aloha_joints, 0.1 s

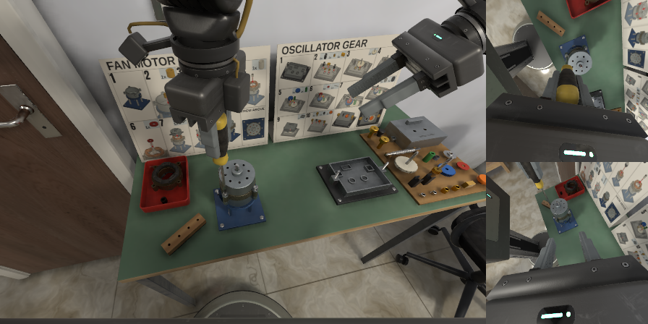R joints 120 59 -85 119 -58 43 88, 427 -200 316, 0 71 -71, 100 0 0, 46. L joints 140 9 -96 116 -66 44 91, 359 38 282, 0 0 -100, 92 -39 0, 29. Torso joints 618. Base. Head 0 50. Camera 127 0 509, 64 0 -77, 0 -100 0
[2.450, 0.160, -1.681, 2.033, -1.149, 0.776, 1.594, 0.26, 2.101, 1.032, -1.484, 2.077, -1.013, 0.759, 1.536, 0.42, 0.618, 0.000, 0.000, 0.000, -0.001, 0.873]

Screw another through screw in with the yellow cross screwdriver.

[2.420, 0.160, -1.643, 2.031, -1.199, 0.768, 2.189, 0.00, 2.101, 1.033, -1.484, 2.077, -1.013, 0.759, 1.537, 0.42, 0.617, 0.000, 0.000, 0.000, -0.001, 0.873]
